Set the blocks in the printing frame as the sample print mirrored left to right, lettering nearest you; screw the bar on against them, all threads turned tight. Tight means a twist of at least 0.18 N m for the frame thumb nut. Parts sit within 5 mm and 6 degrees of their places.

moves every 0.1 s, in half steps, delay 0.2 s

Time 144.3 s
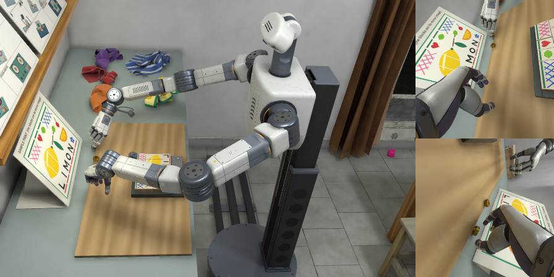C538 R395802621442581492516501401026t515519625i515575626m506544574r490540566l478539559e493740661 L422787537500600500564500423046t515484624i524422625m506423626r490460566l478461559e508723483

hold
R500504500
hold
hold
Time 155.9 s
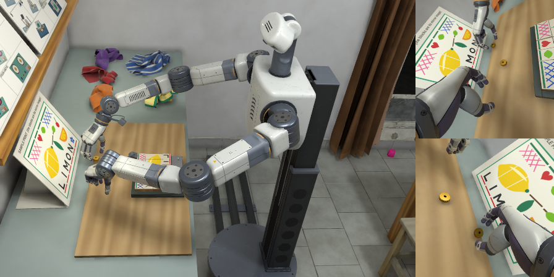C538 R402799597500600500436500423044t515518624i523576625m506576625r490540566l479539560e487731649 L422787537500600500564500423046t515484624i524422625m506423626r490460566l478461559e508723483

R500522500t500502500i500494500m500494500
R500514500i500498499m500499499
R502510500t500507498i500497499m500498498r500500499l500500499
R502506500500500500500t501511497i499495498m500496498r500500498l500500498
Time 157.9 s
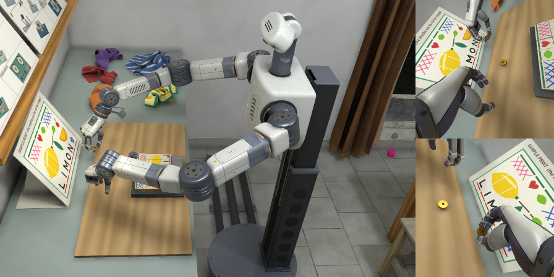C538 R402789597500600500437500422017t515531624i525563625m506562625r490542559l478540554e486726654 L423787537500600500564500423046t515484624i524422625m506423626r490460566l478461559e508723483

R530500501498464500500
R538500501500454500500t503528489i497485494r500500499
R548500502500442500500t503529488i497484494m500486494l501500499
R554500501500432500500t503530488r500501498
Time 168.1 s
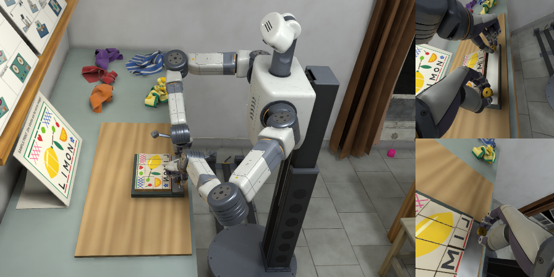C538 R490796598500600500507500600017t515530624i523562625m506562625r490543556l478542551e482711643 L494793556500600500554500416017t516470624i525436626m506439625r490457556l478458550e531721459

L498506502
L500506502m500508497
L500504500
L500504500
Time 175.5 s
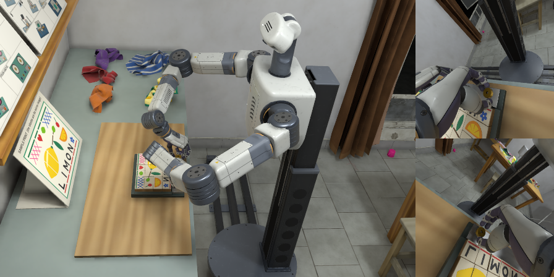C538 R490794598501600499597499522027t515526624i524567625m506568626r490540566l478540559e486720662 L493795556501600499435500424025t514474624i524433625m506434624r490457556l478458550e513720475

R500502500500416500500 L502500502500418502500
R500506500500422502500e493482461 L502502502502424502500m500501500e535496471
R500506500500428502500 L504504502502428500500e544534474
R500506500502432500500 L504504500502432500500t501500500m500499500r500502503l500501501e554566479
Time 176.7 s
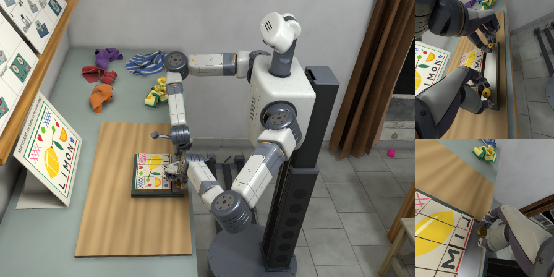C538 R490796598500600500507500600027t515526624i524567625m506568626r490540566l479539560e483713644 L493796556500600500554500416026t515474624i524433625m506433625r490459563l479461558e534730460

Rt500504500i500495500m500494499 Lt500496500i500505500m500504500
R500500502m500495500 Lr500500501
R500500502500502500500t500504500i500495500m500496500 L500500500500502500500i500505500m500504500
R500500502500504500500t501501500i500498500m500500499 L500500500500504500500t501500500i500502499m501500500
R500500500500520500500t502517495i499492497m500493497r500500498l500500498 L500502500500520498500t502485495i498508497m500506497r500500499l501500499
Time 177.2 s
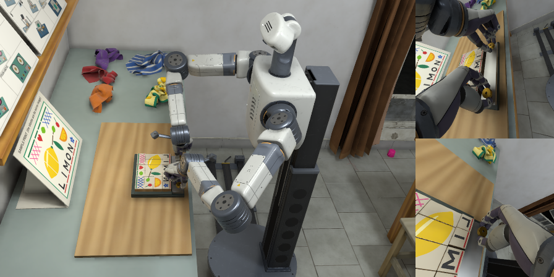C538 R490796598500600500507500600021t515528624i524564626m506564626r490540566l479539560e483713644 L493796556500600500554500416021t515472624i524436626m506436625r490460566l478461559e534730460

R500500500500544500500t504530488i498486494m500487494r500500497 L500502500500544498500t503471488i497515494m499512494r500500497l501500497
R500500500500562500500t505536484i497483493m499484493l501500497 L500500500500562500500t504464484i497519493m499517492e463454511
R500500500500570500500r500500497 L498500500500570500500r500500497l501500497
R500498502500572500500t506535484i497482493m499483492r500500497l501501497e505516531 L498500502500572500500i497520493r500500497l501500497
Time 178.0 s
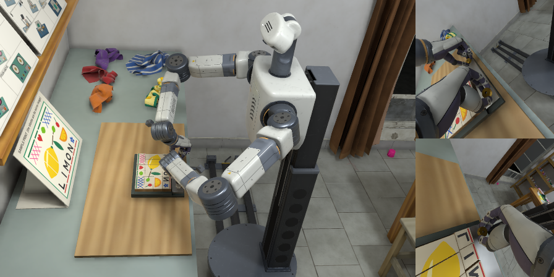C538 R490796598500600500575500566017t514530624i524562625m506562624r490540561l479540555e484719651 L493797556500600500481500402016t516469623i524437626m506438624r490460561l480461555e524722465

R502500500498598500500t505523492i498489496m500490496r500501498l500501498 L500500500500600500500t501477492i498514495m499510496r500499498l500499498
R500500500500596500500t505521493m499491497l500501498 L500500500500598500500t501479492i498513495e444502571
R500500500500598500500t504520494i498490497r499501499 L500500500500598500500t501480493i497512496m499509496
R502500500500598500500t504519494i498491497m499492497r499501499l500501499e535502581 L500500500498598500500i497511496r499499499l500499499
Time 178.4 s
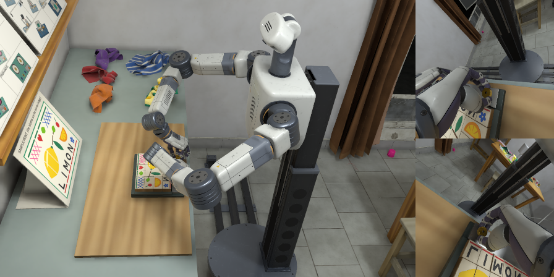C538 R490797598500600500600500503017t514530624i524562625m507563625r491540558l479540552e487721664 L493797556500600500422500438017t515469624i525438625m506437624r491460558l479460552e513724476

R502500500500598500500 L500500500498600500500t501479492i498512496e453486578
R500500500500598500500i498490497r500501499 L500500500498598500500t502476491i498513495m500510496r499499499e458472573
R500500500500598500500t503522492i498489496m500491496r500501499 L500500500500598500500t502475490i498514495m500511495r500499499l500499500
R500500500500596502500t504524492i498488496m500490496 L502500500500596500500t501481494i498511497m501508497
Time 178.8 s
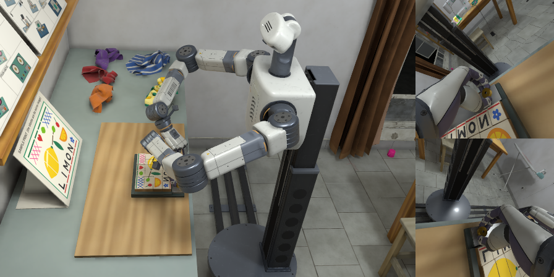C538 R490797599501600501578500437018t515530624i524563625m506562625r490541557l478541551e494722680 L493797556500600500400500504017t515469623i524437625m505437624r490459557l478459551e503723491

R500500500500592502500t504524491r500502499e534478551 L502500500500592500500t501482494r500498499e480482550
R500500500500584500500t504525490i497487495m500489495e534494543 L500500498500584500500t501479492i498512496m500509496
R502500498500578500500t504525491e543532538 L500500498500578500500t501482494i498510496m500507497
R502500498500576500500t504524491e555566535 L500500500500576500500t501483495i498509497
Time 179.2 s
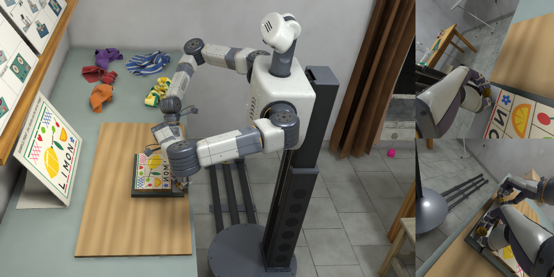C538 R490796599500600501521501402017t515530624i525562625m506563625r490543556l478542551e502719693 L493797556500600500424500565017t515470624i524438625m506437625r490457556l478458551e497719503

R500500500500572500500e556576525 L500500500500570500500t502482494
R498500500500556500500 L500500500500552502500t502481494
R498500500500534502500 L500500500500530502500
R498500500500516500500i498488496m500490496 L500500498500514500500
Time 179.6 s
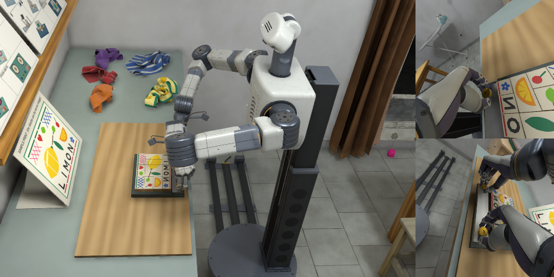C538 R490797599501600500470500405017t514530624i524562625m506563625r490543556l478542551e512730700 L493797556500600500467500594017t514470624i524438625m506437624r490456556l478458551e495715509

Li498510497m499508497
hold
Lt503477492i498512496m499509496
Rt503517494i499491497m500493497 Lt502486496i499507498m500505498
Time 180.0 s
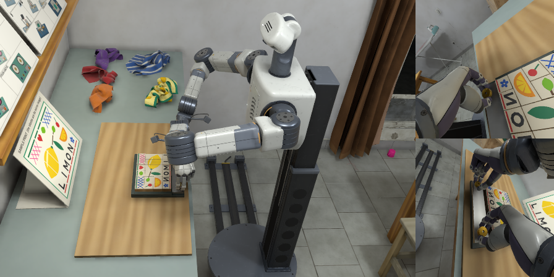C538 R490796599501600500460500408017t514530624i524563625m506563625r490543556l478542551e515733701 L493797556500600500476500597017t514470624i524438625m506437624r490456556l478458551e495714510

R500500498500498500500t501505499i500497499m500498499 L500500500500498500500t500496499i500502499m500501499
R500498500500496500500t500499500i500501500m500501500 L500500500500496500500t500501500i500498500m500498500
Rt500497500i499504500m500503500 L500498500t500503500i500496500m500496500
R500496502502494500500t500497500m500503500 L500496500500494500500
R502494500502476500500 L500492502500476500500
R502494500500456500500i500501500 L498492502500456500500i500498500r500501501l500501501
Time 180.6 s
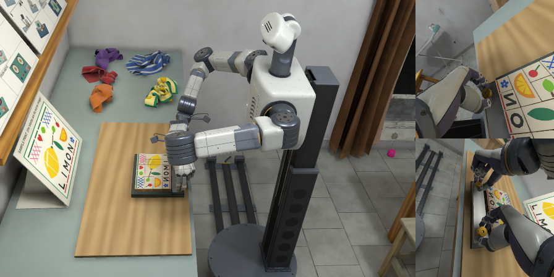C538 R490796599501600500462500407022t514528624i524565625m506564625r490543556l478542551e515733701 L493797556500600500475500597022t514472624i524436625m506435624r490456556l478458551e495714510

R498496500500436500500e469460489 L498496500500438500500r500501502l500501504
R496498500500426500500 L498500498500426500500r500502506l500501503
R498498498498420500500 L500500498500418500500m501499501r500501504l501502503e511516471
R500500498498412498500 L500500498500414500500t501500501r500503504l501502503
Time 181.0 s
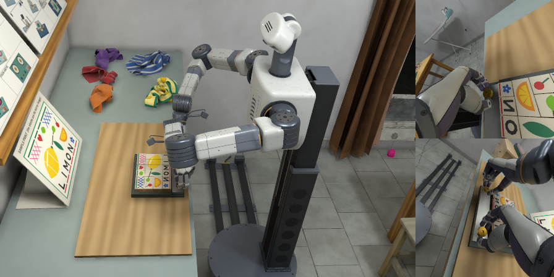C538 R490795599500600501490501401026t514526624i524567625m506567625r490543556l478542551e511728700 L493795556500600500449500586025t514473624i524433625m506433624r490457557l478459552e495716508

R500498500498404498500r500499501l500499501 L500500500500408500500r500502504l501501503
R500498498500400500500r500499502l500498502 L500500500502402500500l501501502e525516442
R500500498500394500500m500501500r500497503l500499504 L498500498502394500500l500500502
R500500498500392500500r500498503e449500415 L500500496500394500500r500500502e539508425
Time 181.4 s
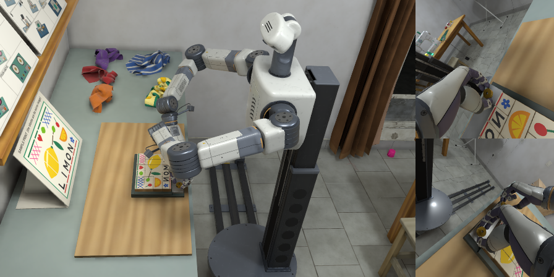C538 R490795599500600500549500413026t514526624i524567625m506567625r490543556l478541551e503727691 L493795556500600499408500540026t515474625i524433625m506432625r490460562l479461557e499720500

R500500498500392500500t501500500r500498503l501500503 L502500496500394500500
R500500498500392500500r500498503l501499504 L502500498500392500500r500499501l500499501e554502416
R500500498500390500500i500501500r500500502e460478410 L502500500502390500500r500499501
R500500500502390500500r500500502 L500500500502392502500
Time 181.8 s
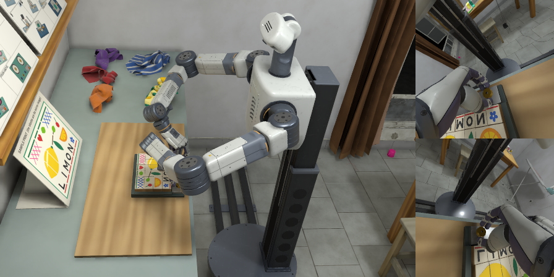C538 R490795599500600500596500471027t514526624i524567625m506567625r490540560l478540555e493727675 L493795556500600499406500465026t515474625i524433625m507432625r490461565l478461558e506722485

R500500500502394502500r500500502l500500502e475476423 L502500498500396502500
R502502500500400502500r500500502 L502500500500402502500
R500502500500408500500r500500502e485476446 L502500500500408502500e544478456
R500502500500416500500r500500502e484460448 L502502500502416500500
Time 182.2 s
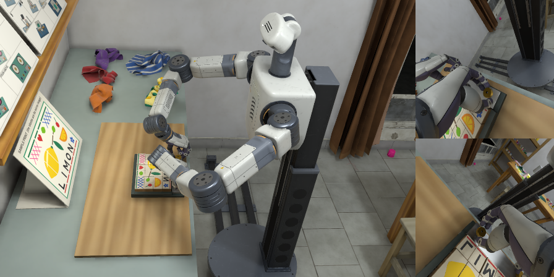C538 R490795598501600500589500546027t515526624i524568625m506567625r490540563l479539559e486723658 L493796556501600499457499410026t515474625i524433625m507432625r490460566l478461559e518721470

R500504500500422500500 L504504502502422500500e543520472
R502506500500424500500r500501501 L504506502502424500500e556562477
R502506500500434500500 L502504500500434500500e556574485
R500504500500448502500 L498504500500446502500
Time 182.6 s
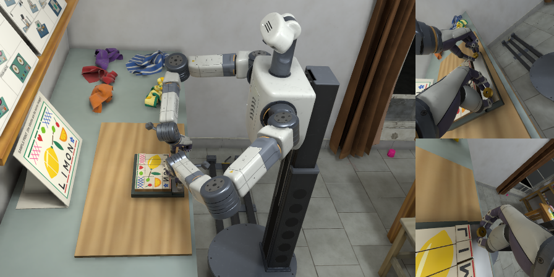C538 R490795598501600500544500590027t515526624i524568625m506568625r490539565l478539560e483717648 L493796556501600499518499402026t515474625i524432625m507432625r490460566l478461559e527720462

R500504500500470500500 L498504500500468502500
L498502500500486500500
hold
L500500500500500500500
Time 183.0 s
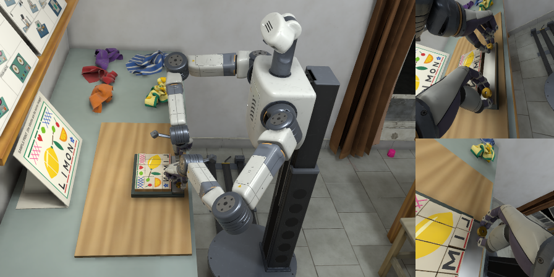C538 R490796598501600500508500600027t515526624i524568625m506568625r490540566l479539560e483714645 L494797556500600500553500415026t515474625i524432625m507432625r490460566l478461559e535731460

Rt500503500i500497500m500497500 Lt500495500i500504500m500504500
Rt500505500i500495500m500496500 L500500502t500494500i500505500m500505500
R500500502m500496500 Li500505500m500505500
Rt500504500i500499500m500496500 L500502502500502500500t500494498i499502499m500502499
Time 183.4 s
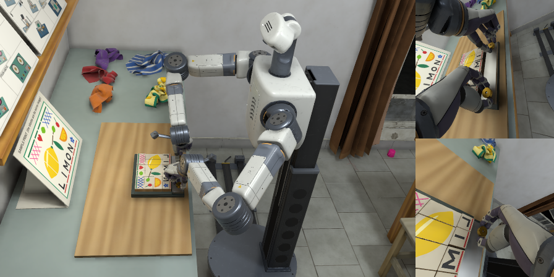C538 R490797598501600500507500600026t515526624i524567625m506567625r490540566l479539560e483715644 L493797556500600500554500416025t515473625i524433625m507433625r490460566l478461559e535731460

R500500502500506500500t501510497i499495498m500496498l500500499 L500502502500506500500t502480493i498507497m499507496r500500498l501500498
R500500500500526500500t503525491i498488496m500490495r500500497l500500497 L500502500500526500500t503470487i498512495m499512494r500500497
R498500500500548500500t504536483i497482493m499484492l501500497e501508508 L500500502500550500500t503470488i498513496l501500497
R500500502500564500500 L498500502500566500500t504466485i498516495m500515494r500500497e459454510
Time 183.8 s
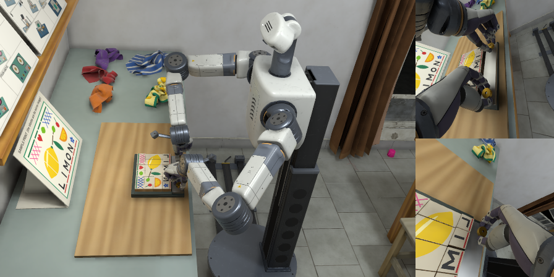C538 R490796598501600500509500600020t515529625i524564625m506564625r490540566l479539560e483715645 L493797556500600500553500415019t515470625i523436625m506436625r490460566l478461559e535731460

R500498502500572500500t504534484i497481493m499483492r500500497l501501498 L498498502500572500500t504466484i497517494m500516493r500500497l501500498
R500498502500578500500l501500498 L498500502500576500500t504467485i498516494m499514493r500500497l500500498
R502500502500586500500t504532485i498482494m500485493r500500497l500500498 L500500502500586500500t503470487i498515495m499514494r500500497l500500498
R502500502500594500500t504530487i498484494m500486494r500500497l500500498e511516553 L500500502500596500500t502472488i498514495m499512495l500500498
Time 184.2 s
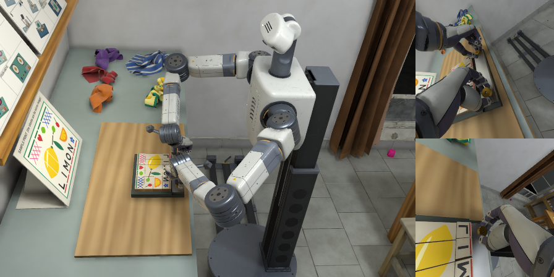C538 R490797598500600500549500587017t515532624i523564625m505563624r491540562l479540556e484717648 L493797556500600500513500401017t515468624i524436625m507437625r490460562l479461556e528724462

R502500502500596500500t503528489i499485495m501488495l500500498 L500500502500598498500t502473489i497513495m500511495r500499497l500499498
R502500502500598500500t503525490i498487496m501489496r499501497l500501498e518510568 L502500502500600498500t502475490i497512496m500510496l500499498
R502500502500600500500t503523491i498488496m500490496l500501498 L502500502500600500500t502476491i498512496r500499498
R502500502498598500500t503521492i498489497 L502500502500598500500l500499499
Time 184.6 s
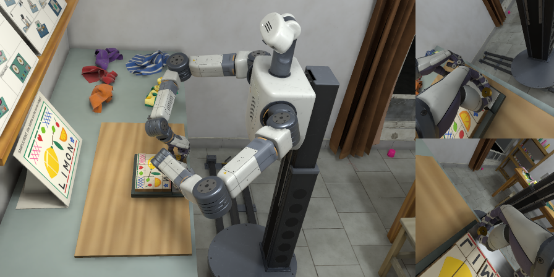C538 R490797598500600500591500541017t515531624i523563625m505563624r491540559l479540554e486721658 L493797556500600500451500413017t515468624i524436625m506437624r490460559l479460553e519725470

R502500500498598500500t503520493i498490497m500491496r500501499l500501499e533506583 L502500502498598500500r499499499l500499499e445494576
R502500500500598500500m500491496l500501499 L502500500498600500500
R502500500500598500500r500502499e541496582 L502500500498600500500e451478576
R502500500500598502500t502522492i498489496m500490496 L502500500498598500500t502475490r500499499
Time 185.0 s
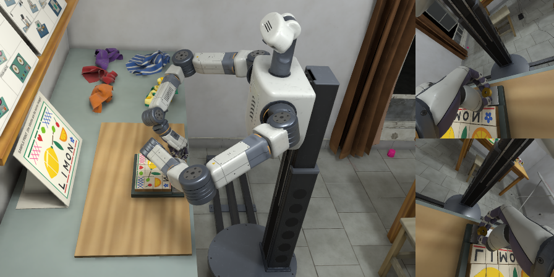C538 R490797598500600500596500471017t515531624i524563625m506563625r490541557l478541552e491723673 L493797556500600501406500465017t515469624i524436625m506437625r490459557l478459552e508726485

R502500500500598502500t502524492i499488496e544486572 L502500500498598500500e466478565
R502500500498594502500t503526490i498487495m500489495 L502500498498596500500
R502500500498588500500 L502500498498590502500t502473489m500511495r500499499
R502500498500582500500i498488496e539510542 L502500498498584502500e485480537
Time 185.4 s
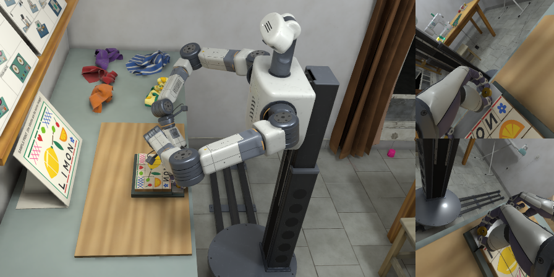C538 R490797599500600501554501416017t515531624i524563625m506563625r490543556l478542551e499722689 L493797556500600501406500534017t515469624i524436625m506437625r490458556l478458551e500722499

R502500498500578500500i498487496m499488495e549544536 L500500498500580500500
R502500498500578500500t504527490e559574531 L500500498500580500500
R500500498500568500500e553574519 L500500498498566502500
R500500498500548500500 L500500496498546502500
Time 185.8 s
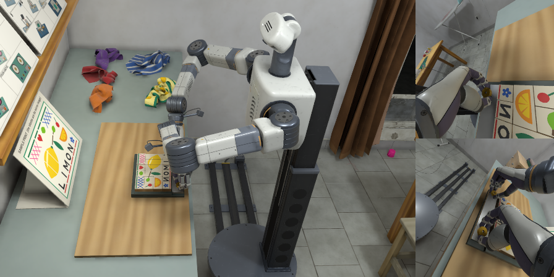C538 R490797599501600500497500400017t514531624i524563625m506563624r490543556l478542551e508724698 L493797557501600501443500582017t514469624i524437625m506437625r490457556l478459551e496718507

R498500498500526502500t504525491i498488496m500489496 L500500496500524500500
hold
R500500498502504500500t503523491i498489496m500490496
Rt503522492i498490497m499491496
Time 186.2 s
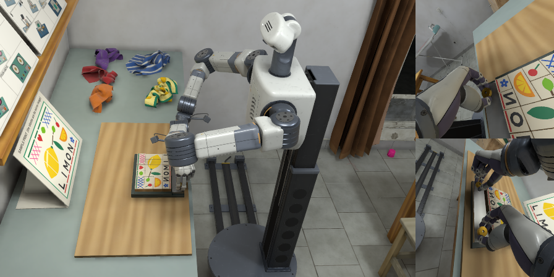C538 R490797599500600499462500408017t515531624i524563625m506563625r490543556l478542551e516734701 L493797557500600500476500597017t514469624i524437625m506436625r490457556l478459551e495715510

Rt503521493
hold
hold
hold
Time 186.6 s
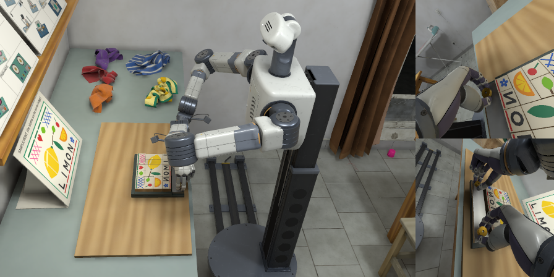C538 R490797599500600500460500408017t515530624i524563625m505562625r490543556l478542551e516735701 L493797557500600500477500597017t514469624i524437625m506437625r490457556l478459551e495715510

hold
Rt503522492
R500500496
hold
Rt503524491i498489496 Lt504473490i498512496m499511496
R500500498500498500500t502519494i499491497m500493497 Lt503479493i498509497m499508497
Rt501506498i500497499m500498499 Lt501493498i499503499m500503499
R500500498500496500500t500499500i500501500m500501500 L500498498500496500500t500501500i500499500m501499500
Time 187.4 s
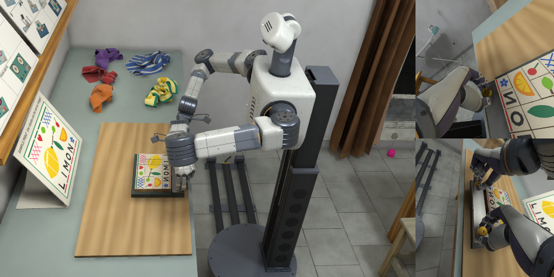C538 R490797599500600500460500408017t515530624i523563625m505562625r490543556l478542551e516735701 L493797557500600500477500597017t514469624i524437625m506437625r490457556l478459551e495715510

R500498498t500497500i500503500m500503500 Lt500503500i500497500m501497500
R500496500500496500500i500504500m500503500 L500496500500494500500i500496500m500497500
R500494500500478500500t500499500i500503500 L498492500500476500500
R500494502500456500500i500501500 L498492500500456500500i500501500m500499500
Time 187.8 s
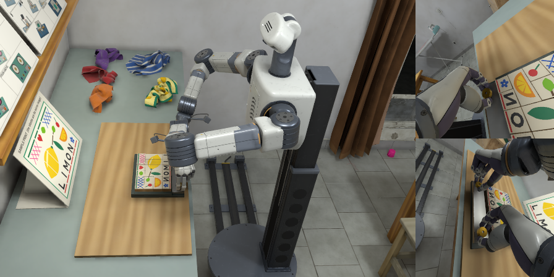C538 R490796598500600500462500407023t515527624i524565625m505564625r490543556l478542551e515734701 L493797556500600500475500597023t514473624i524435625m507435625r490457556l478459551e495715510

R498494500500438500500m500501500r500499502l500499501e465456489 L498496500500438500500i500502500
R498498500500428498500r500498504l500498504 L500500500500428500500t501502500i500501500r500502504l500500503
R498498500500418500500m501501500r500499503l500499503 L500500498500418500500i500499500r500501503l500501503e510516473
R500500500498410500500i500501500r500499507l501499505 L500500498500410500500r500501503l500501503
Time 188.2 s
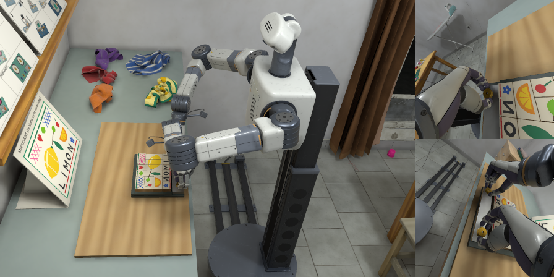C538 R490795599500600500495500400025t515526624i524567625m505566625r490542557l478541551e512729700 L493795556500600500444500583024t514473624i524434625m507433625r490457556l478458551e496717508

R500500498498402500500r500499505l501499504 L498500500500404500500r500500502l501502503
R500500498500398498500r500499505l501499504 L500502498500398500500l501502503e528516438
R500498498500394500500r500500502 L500500498500396500500i500499501r500500502l501501503
R498498498500392500500m500501500r500500502l500500502 L500500498500394502500m500499501r500500502l501501502
